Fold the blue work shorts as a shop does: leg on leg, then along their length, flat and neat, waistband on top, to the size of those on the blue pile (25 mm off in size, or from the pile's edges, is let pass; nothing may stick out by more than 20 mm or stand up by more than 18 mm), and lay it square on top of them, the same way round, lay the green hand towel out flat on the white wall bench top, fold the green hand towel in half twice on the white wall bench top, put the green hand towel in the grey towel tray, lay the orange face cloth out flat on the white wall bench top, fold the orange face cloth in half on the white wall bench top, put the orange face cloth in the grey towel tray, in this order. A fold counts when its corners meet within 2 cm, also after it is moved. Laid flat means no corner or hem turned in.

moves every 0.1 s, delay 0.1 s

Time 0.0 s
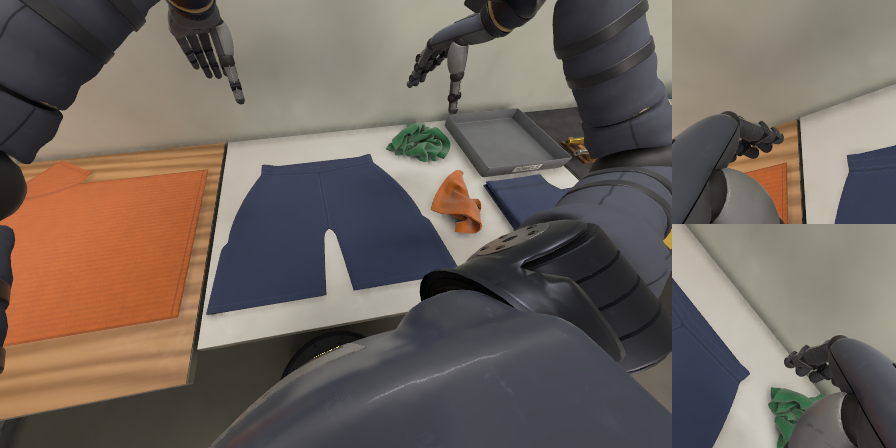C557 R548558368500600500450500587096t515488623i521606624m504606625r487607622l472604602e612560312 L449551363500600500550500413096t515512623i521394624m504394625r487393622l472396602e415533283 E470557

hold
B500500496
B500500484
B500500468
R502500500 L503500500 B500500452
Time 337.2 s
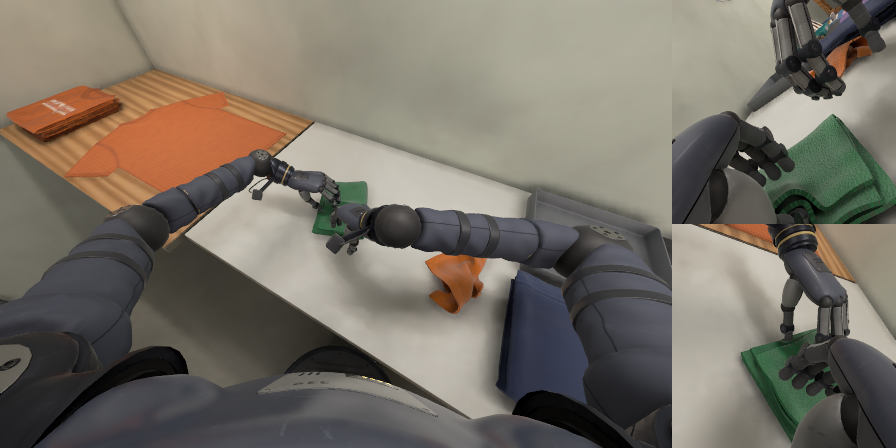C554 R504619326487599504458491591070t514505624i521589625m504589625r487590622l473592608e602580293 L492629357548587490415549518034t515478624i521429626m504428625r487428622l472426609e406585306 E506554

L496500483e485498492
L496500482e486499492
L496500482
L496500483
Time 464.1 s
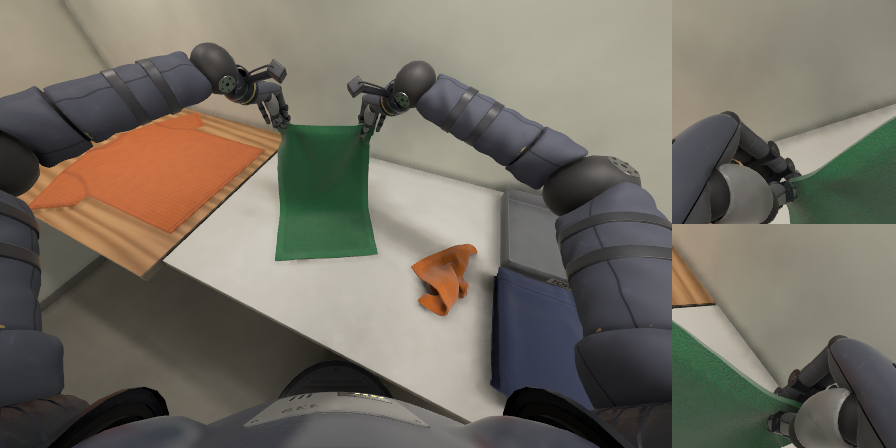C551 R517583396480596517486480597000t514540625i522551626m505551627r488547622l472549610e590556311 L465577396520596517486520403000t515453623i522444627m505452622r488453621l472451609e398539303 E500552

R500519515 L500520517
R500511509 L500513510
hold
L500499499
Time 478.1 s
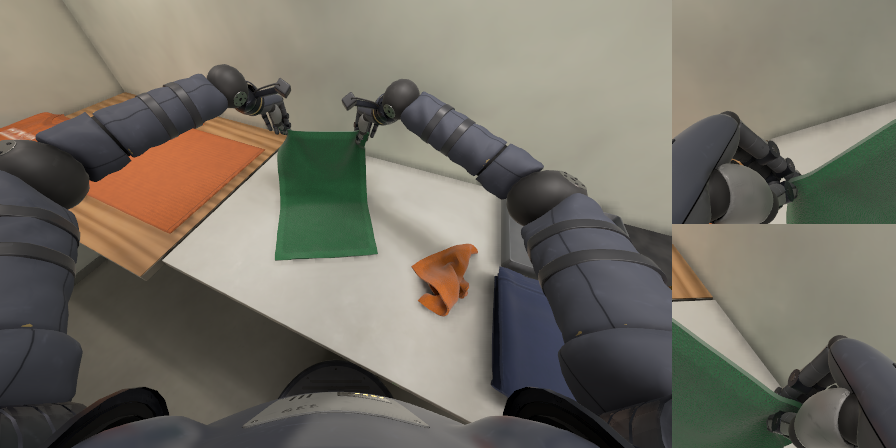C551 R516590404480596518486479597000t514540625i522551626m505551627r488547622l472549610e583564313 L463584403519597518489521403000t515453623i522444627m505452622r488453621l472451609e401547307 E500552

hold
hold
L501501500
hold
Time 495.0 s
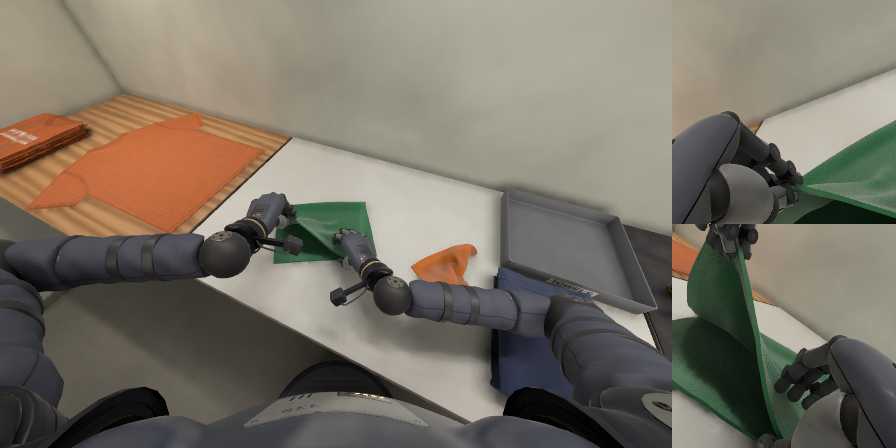C551 R502633333466584543480449584036t515523624i521573625m504573625r488571622l472573609e603603278 L471606339521588543496545411000t515456624i523447627m504457623r487453622l472451609e380570284 E500552

R501499512502500500500t500499500i500498500m500498500r500501500l500501500
R503499511502502500500t500505499r500497500l500497500
R506500508502503500500t501510498i500496499m500497499
R509500505502504499500t501517496i500493499m500496499r500497500
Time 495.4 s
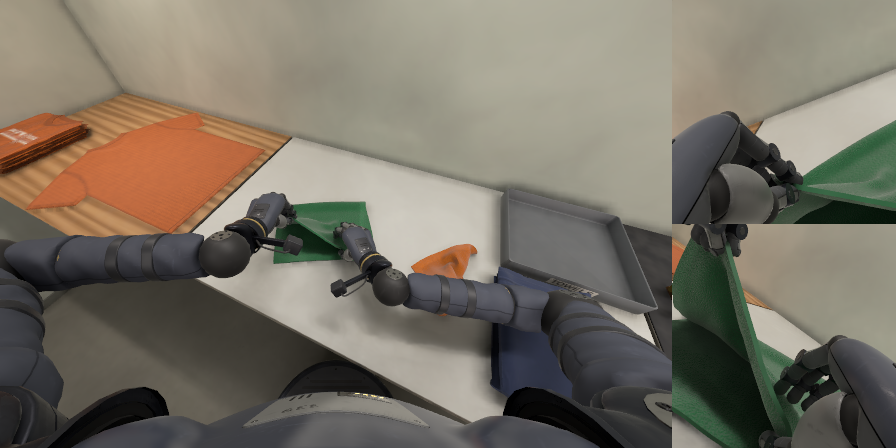C551 R503632338467583546482447583030t515527624i521571625m504571625r488569622l472571609e603603279 L471606339521588543496545411000t515456624i523447627m504457623r487453622l472451609e380570284 E500552

R511500503501504499500t501513497m500496499r500498500l500498500
R512500501501504499500t499491502i500501501m500500501r500502500l500502500
R511500500
hold
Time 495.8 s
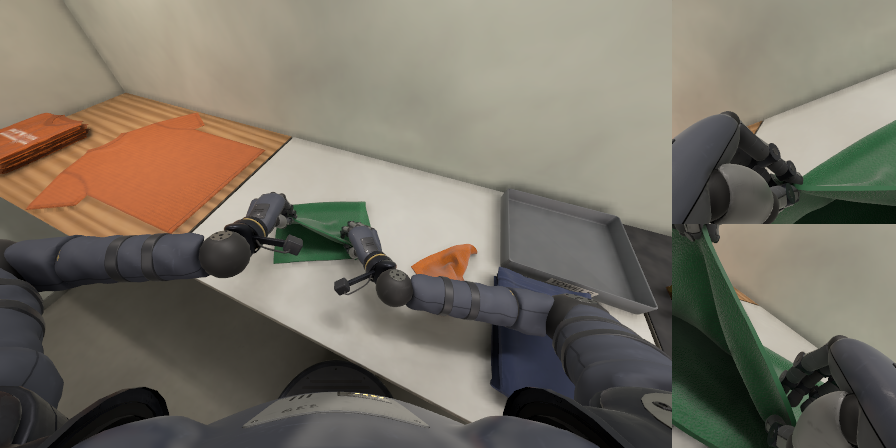C551 R508632338471582549485446583026t515529624i521569625m504570625r488569622l472572609e605603277 L471606339521588543496545411000t515456624i523447627m504457623r487453622l472451609e380570284 E500552

hold
R500500500
hold
R501500500500501500500t500501500m500499500
R504499501500503500500
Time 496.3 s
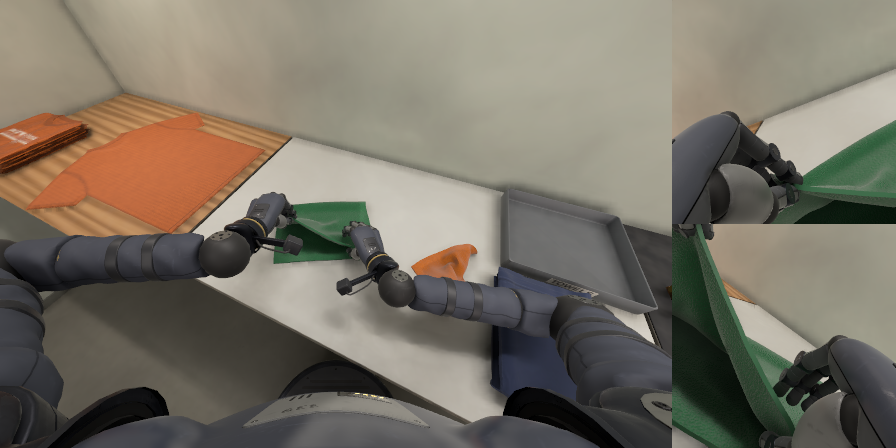C551 R508632339471582549486446583031t515524624i521570625m504570625r488570622l472572609e605603276 L471606339521588543496545411000t515456624i523447627m504457623r487453622l472451609e380570284 E500552

R507499502500505499500
R508499503501505499500
R507499502502504499500t500504500i500496500m500496500r500496500l500496500
R505501499503502500500t501506499i500497499m500498499r500493500l500494500
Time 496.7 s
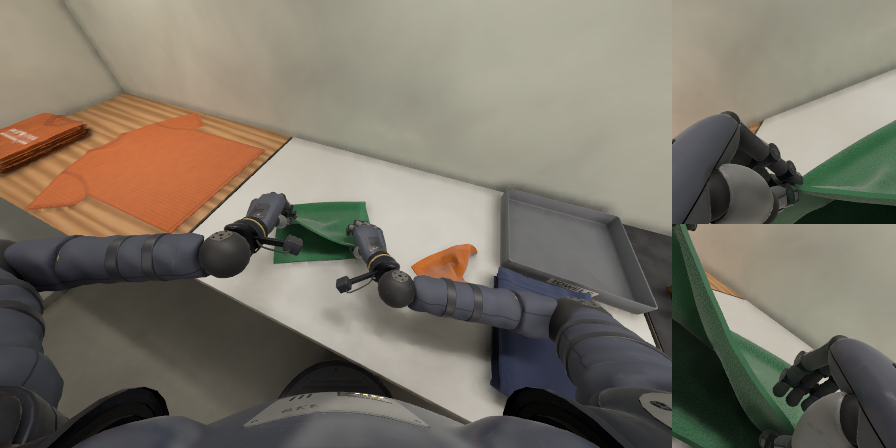C551 R512632340475582552490445583029t515525624i521569625m504569625r488570622l472572609e605604275 L471606339521588543496545411000t515456624i523447627m504457623r487453622l472451609e380570284 E500552

R502502497t501515496i500492498m500496498l500494500
R501502496501500500500t500504500i500496500m500495500r500495500l501495500
R500502496i500493501r500495500l501494500
R500503496t499497502i500499501r500495500l500494500
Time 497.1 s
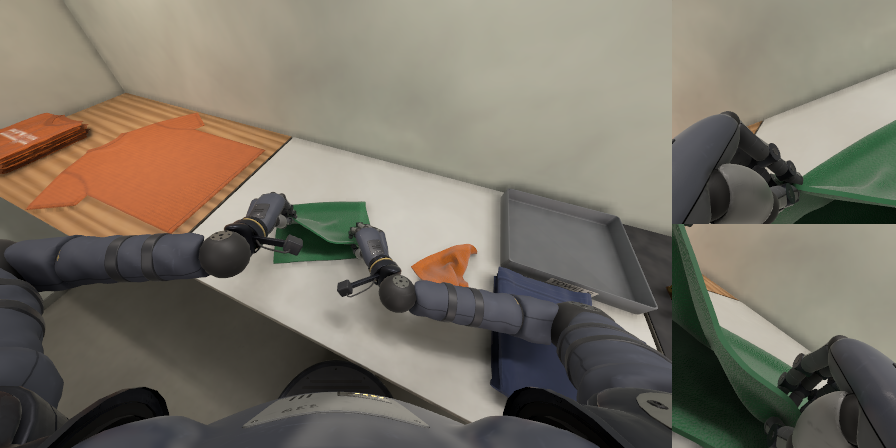C551 R512633338475581554491443582015t515533624i521563625m504563625r488562622l473564609e606604274 L471606339521588543496545411000t515456624i523447627m504457623r487453622l472451609e380570284 E500552

R500503497t500501501i500496500m500495500r500494500l500494500
R501502497t500503500i500495500m500495500r500494500l500494500
R501501498t500504500i500496500m500495500r500494500l500494500
R500501499t500505500i500495500m500495500r500494500l500494500
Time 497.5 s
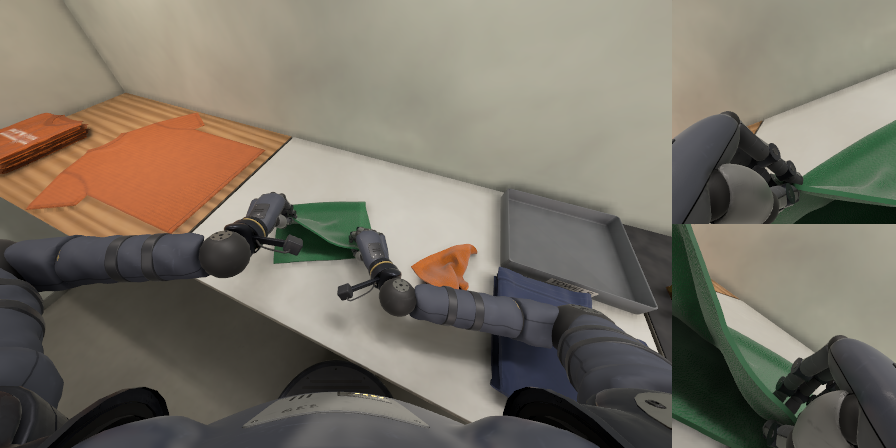C551 R512634337475581554491443582008t515534624i521557625m504558625r488555622l472557610e606605273 L471606339521588543496545411000t515456624i523447627m504457623r487453622l472451609e380570284 E500552

Ri500495500m500495500r500494500l500494500
Rt500504500i500495500m500495500r500494500l500494500
Rt500505500i500494500m500495500
Rt500506500i500494499m500494500
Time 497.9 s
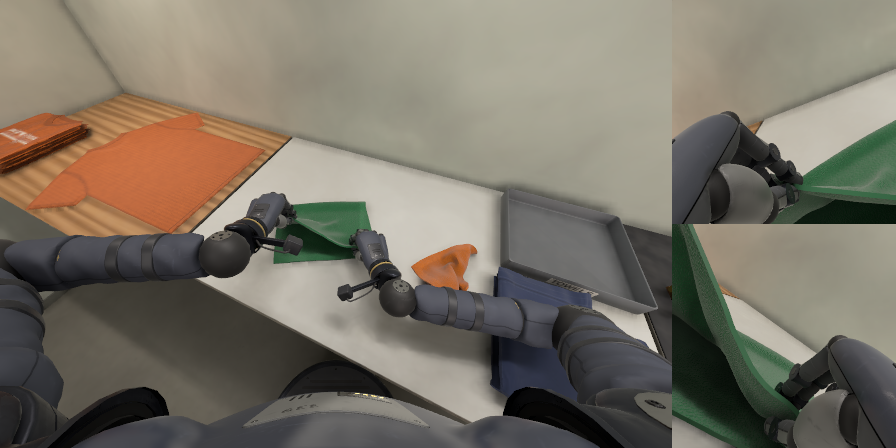C551 R512634337475581554491443582002t515536625i521554626m504553626r487548622l472550610e606605273 L471606339521588543496545411000t515456624i523447627m504457623r487453622l472451609e380570284 E500552

Rt500508499i500493498m500493499
Rt501515495i499491497m501494497
Rt503530487i498483493m501490494
Rt505541478i497477489m502487492
Rt504541479i496477489
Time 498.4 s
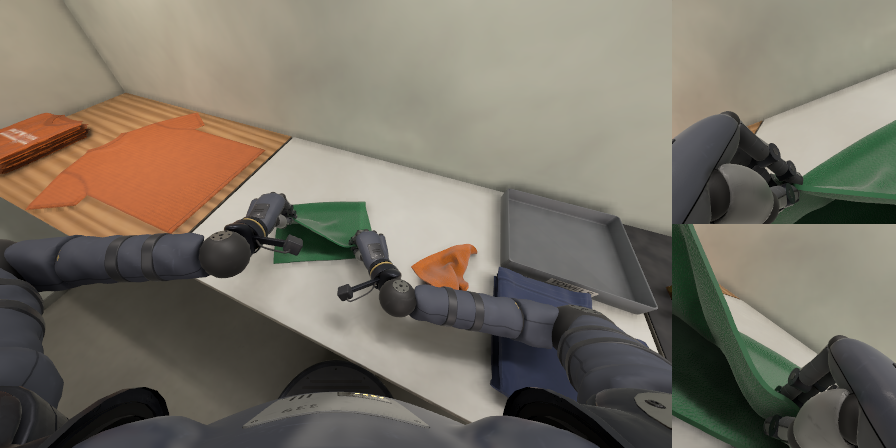C551 R512634337475581554491443582000t517538625i524552626m504552627r487547622l472549610e606605273 L471606339521588543496545411000t515456624i523447627m504457623r487453622l472451609e380570284 E500552

Rt503540479m500487493
hold
hold
hold
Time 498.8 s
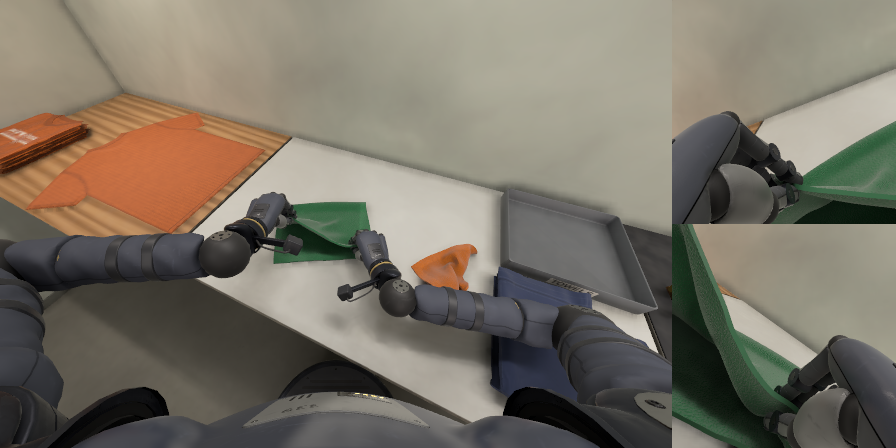C551 R512634337475581554491443582000t517541625i522553627m502549625r487547622l472549610e606605273 L471606339521588543496545411000t515456624i523447627m504457623r487453622l472451609e380570284 E500552

hold
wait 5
R504487502499498499500 L497498500501500501500
R507474504497497498500e512480511 L494495501
R508468506495497497500i496475488 L494493501502500502500
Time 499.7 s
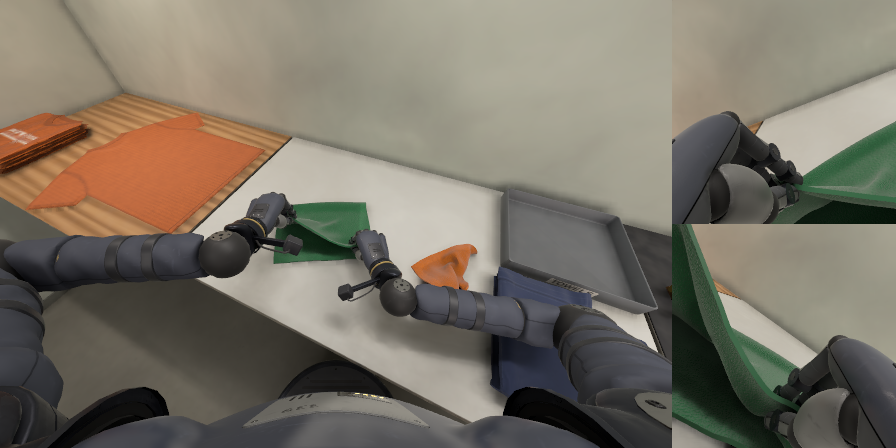C551 R514630338475582552489444582000t517541625i522553627m502548625r488547622l472549610e608601275 L470605339520588544496546411000t515456624i523447627m504457623r487453622l472451609e379570283 E500552

R507469508495497497500 L495492502502500502500
R505470510496496498500 L495491502501500502500
R504470510496497498500 L496490503
R502470511496498499500e503478517 L497488504
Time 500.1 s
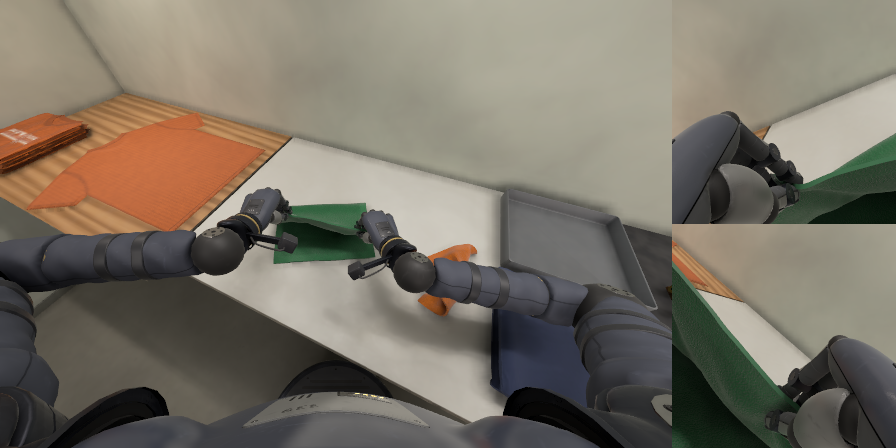C551 R516617341476586545483450585000t517541625i522553627m502548625r488547622l472549610e612592281 L468602340518587545494547412000t515456624i523447627m504457623r487453622l472451609e378568283 E500552

R501470513496500499500 L497487506498500500500
R501471514497500500500 L498485508497500500500
R501472515497500500500 L498484509497500500500
R502473517497500500500 L499483510497500500500
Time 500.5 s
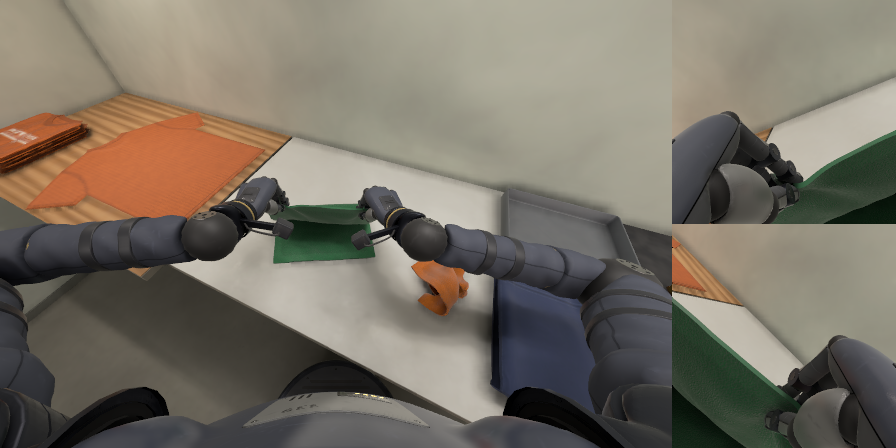C551 R517605346476588541481455587000t517541625i522553627m502548625r488547622l472549610e611584287 L467596343518589543494545411000t515456624i523447627m504457623r487453622l472451609e377563283 E500552

R501474519497500500500 L498483513497500500500
R500476521497500500500 L498482517497500500500e501485505
R500477523496501500500 L498482520496501500500e503484506
R500479525496501500500 L499482523496501500500e503485507
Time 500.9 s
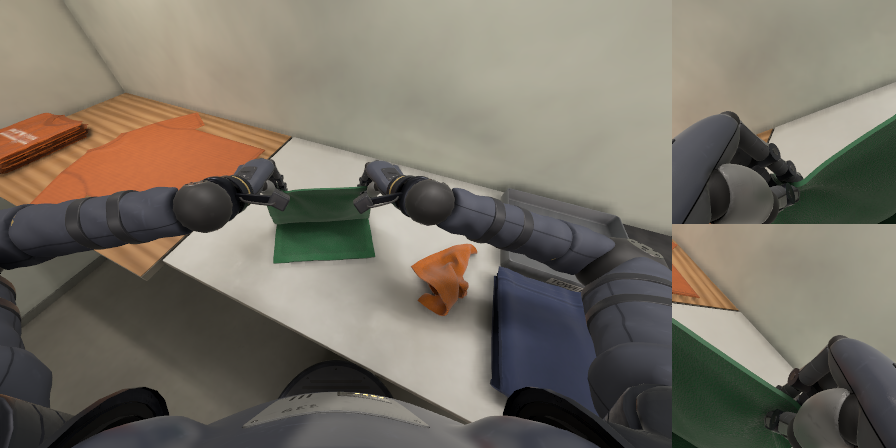C551 R517594355477590536481459590000t517541625i522553627m502548625r488547622l472549610e609577294 L467588349518590539494540409000t515456624i523446627m504457623r487453622l472451609e378557286 E500552

R500481526496501500500e490483515 L499482525496501500500
R500483526496501499500 L499484527496500500500
R499486527497501499500 L498486529496500499500
R499490528497501500500 L498490530497501499500
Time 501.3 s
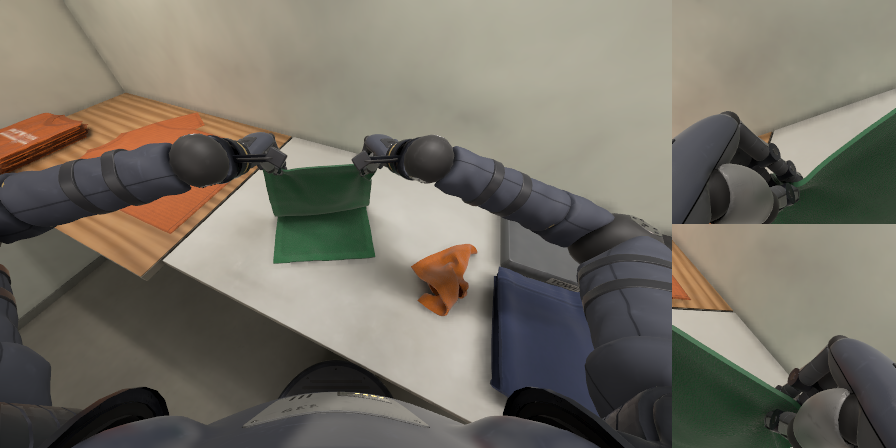C551 R516586366478593531482465592000t517541625i522553627m502548625r488547622l472549610e604571300 L466581360519593532493534406000t515455624i523446627m504457623r487453622l472451609e381553290 E500552

R499493529496501500500 L498493532497501500500
R499494530497501500500 L498495532497500500500
R499495530497501500500 L498496532497500500500
R500496529497501500500 L498498532497501500500
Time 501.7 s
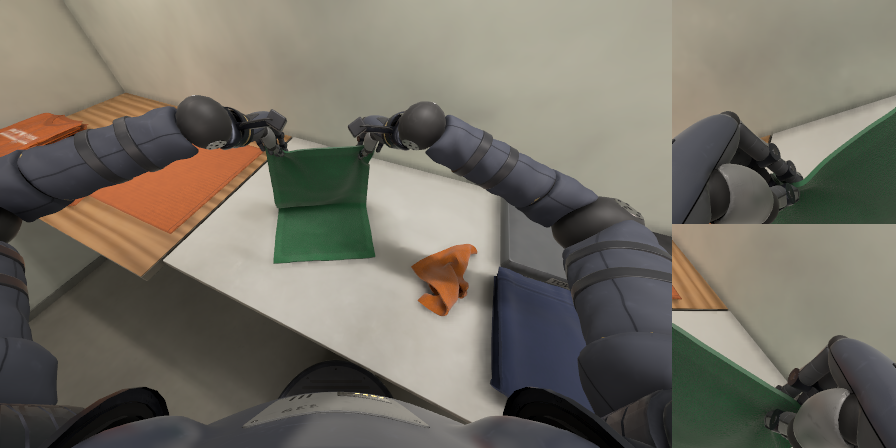C551 R516583378478594526483470594000t517541625i522553627m502548625r488547622l472549610e598568305 L466578373520594527493529405000t515455624i523446627m504457623r487453622l472451609e386551295 E500552

R499497528497500500500e486491510 L498499532497501500500
R499498528497501500500e485490510 L498499532497500500500
R500500528497501500500 L498501532497500500500
R500505526498501500500 L498505531498501501500
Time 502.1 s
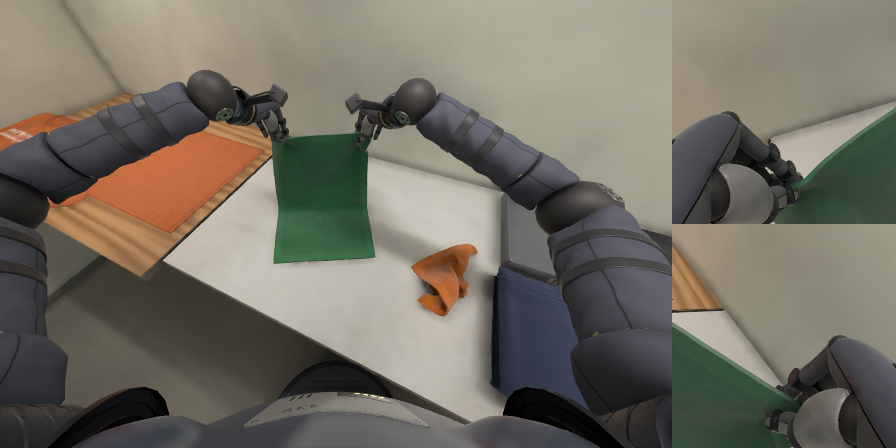C551 R515582390479595521484476596000t517541625i522553627m502548625r488547622l472549610e591564310 L465578387520595522491524403000t515455624i523446627m504457623r487453622l472451609e393550301 E500552

R499510525499501500500 L498510530498501501500e517501513
R499514522499501500500 L498516527e516504511
R500517518498502500500 L498519523499500500500e514507509
R501512510 L499514514e509504506
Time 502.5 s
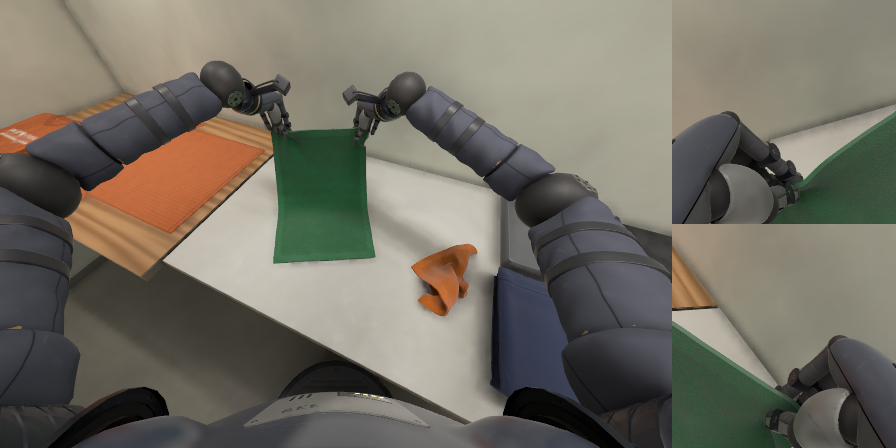C551 R515587400479596518485478596000t517541625i522553627m502548625r488547622l472549610e584564312 L464582399520596519490521403000t515455624i523446627m504457623r487453622l472451609e400552306 E500552

R500504503 Le503500502
hold
hold
hold
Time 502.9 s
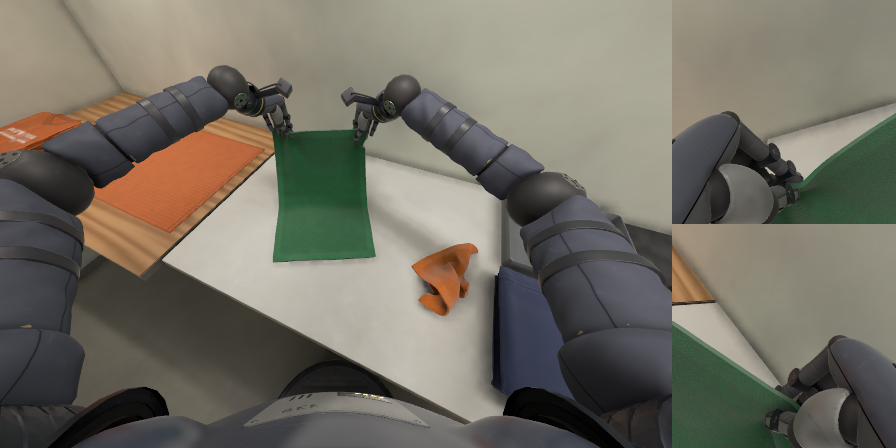C551 R515588402479596518486479597000t517541625i522553627m502548625r488547622l472549610e583564313 L464584401520596519490521403000t515455624i523446627m504457623r487453622l472451609e400551306 E500552

hold
hold
hold
hold
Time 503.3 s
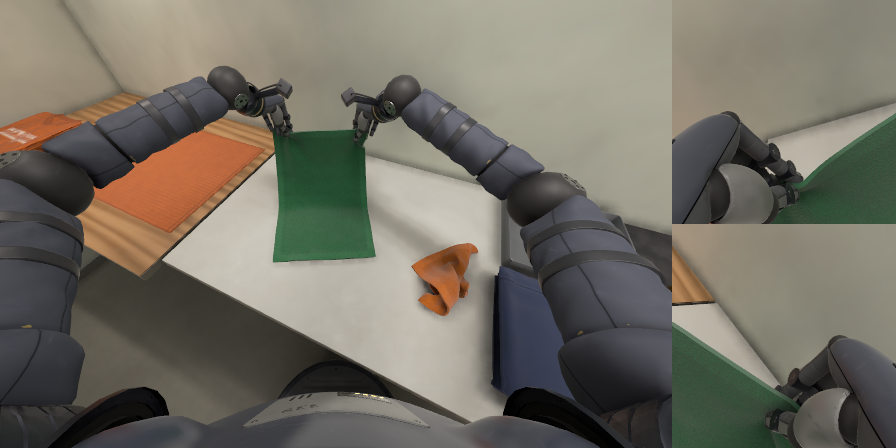C551 R515588402479596518486479597000t517541625i522553627m502548625r488547622l472549610e583564313 L464584401520596519490521403000t515455624i523446627m504457623r487453622l472451609e400551306 E500552

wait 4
R499502489502499500500 L499501487501499501500
R497504479503499499500 L499503475503497501500
R497505474504499499500 L499505470504496502500
R498505474504498499500e516506491 L499505471503497502500
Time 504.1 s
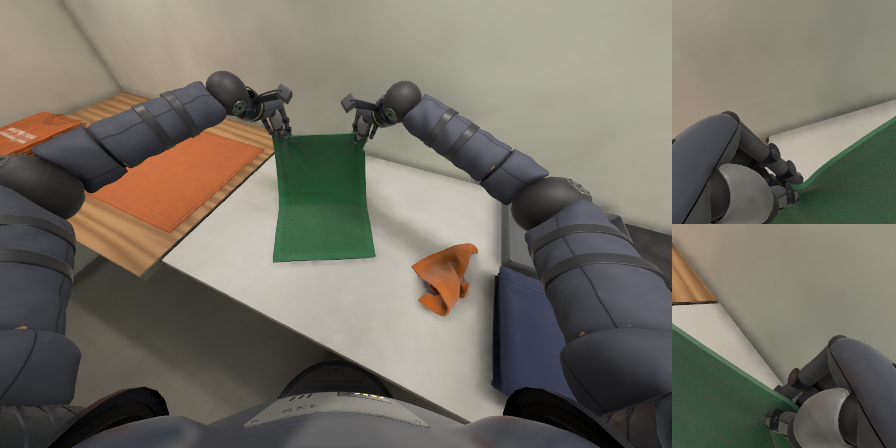C551 R514589397480596521485476596000t517541625i522553627m502548625r488547622l472549610e588567310 L464585394519596522493524403000t515455624i523446627m504457623r487453622l472451609e395552302 E500552

R499508475503498499500e515505491 L500507472502497501500
R499508476502499499500 L500508472503497501500
R499509476503500499500 L501509471503498501500
R499507476504500500500 L501508472504500501500
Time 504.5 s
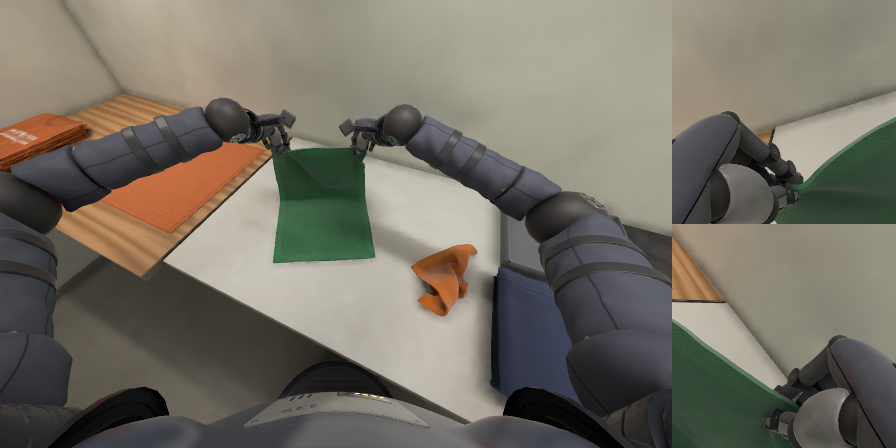C551 R513593386481595525483472594000t517541625i522553627m502548625r488547622l472549610e594571306 L464589382516595528497528404000t515455624i523446627m504457623r487453622l472451609e388555297 E500552

R500508475504500501500 L501508472504500501500
R502509475504500500500 L502509472504500500500
R502509476504499500500 L503510473503500500500
R502510477503499500500 L502512474503500500500
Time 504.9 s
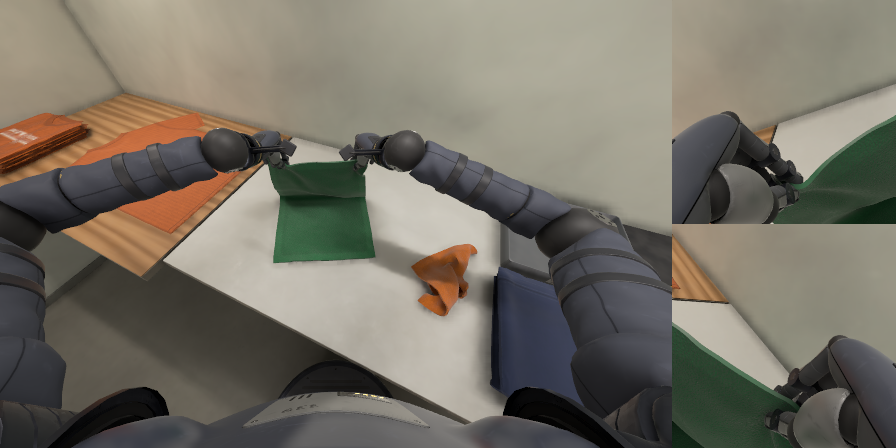C551 R514597376481593532483465592000t517541625i522553627m502548625r488547622l472549610e599577301 L464593371515593534497534406000t515455624i523446627m504457623r487453622l472451609e384559292 E500552

R502511477503500500500e512508489 L502513474504500501500
R502512476504500501500e511508488 L502513474504500501500
R502513477505500501500 L502514474504500500500
R502514477505500500500 L501515475504500500500
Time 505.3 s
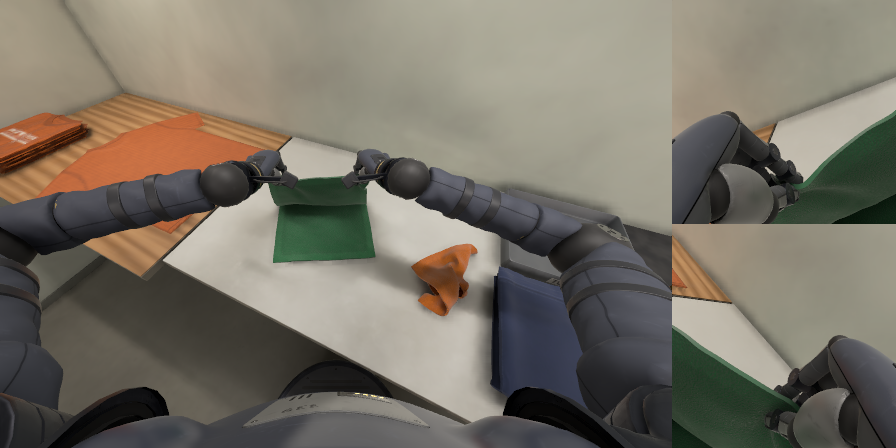C551 R515601366480591537483460590000t517541625i522553627m502548625r488547622l472549610e604581296 L465598360514591539496540408000t515455624i523446627m504457623r487453622l472451609e381564288 E500552

R502515478504500500500 L501517476504501501500e495510491
R501516479504500500500 L501519477505500501500e496511492
R501518480505500500500 L501520478505500500500
R501519480505500501500 L502520479505500500500
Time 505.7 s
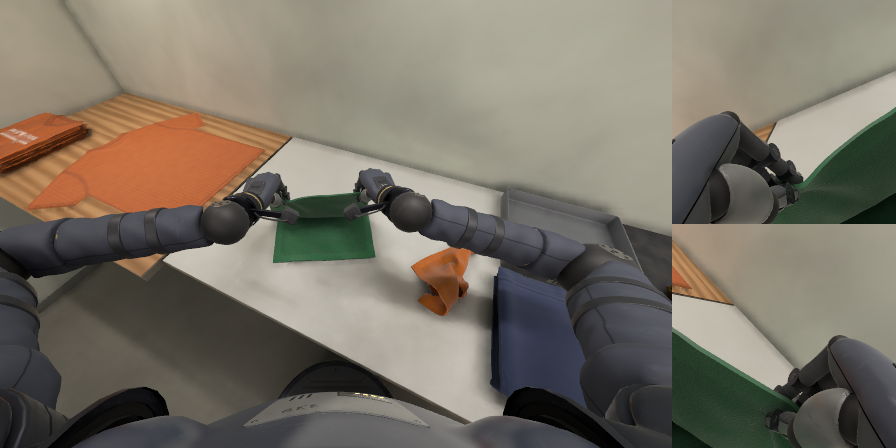C551 R515608357480588543483453587000t517541625i522553627m502548625r488547622l472549610e607587289 L466605350514588545496546412000t515455624i523446627m504457623r487453622l472451609e379569284 E500552

R501519481505500501500 L502521480505500501500
R502519482505500500500 L501522480505500501500
R501520482505500500500 L501522481505500500500
R501520483505500500500e503512485 L501523482504500500500
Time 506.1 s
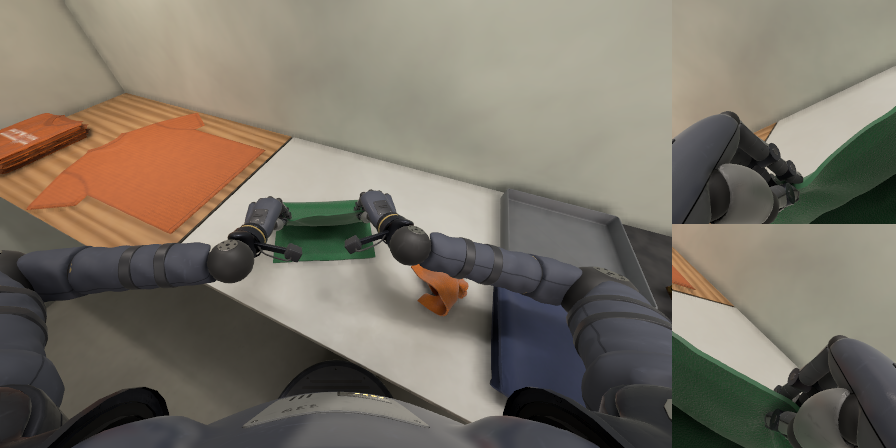C551 R516616349479584550483447583000t517542625i522554627m502548625r488547622l472549610e609594282 L466614341513584552496553415000t515455624i523446627m504457623r487453622l472451609e379577280 E500552

R501519484504500501500e503511486 L501524483504500500500
R501519485504500501500e502511486 L501524484504500500500e503515494
R501520487505500500500 L501525485505500501500e504515495
R501519489505500500500 L501524487505500501500
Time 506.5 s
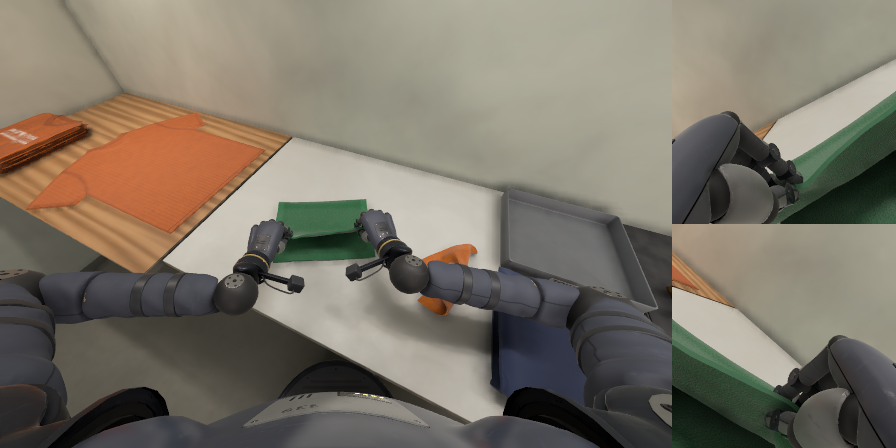C551 R516624342479580555484441579000t517542625i522554627m502548625r488547622l472549610e610599276 L467624334514581557496558419000t515455624i523446627m504457623r487453622l472451609e380584277 E500552

R501512494 L500515492
R500504498 L500505497
hold
hold
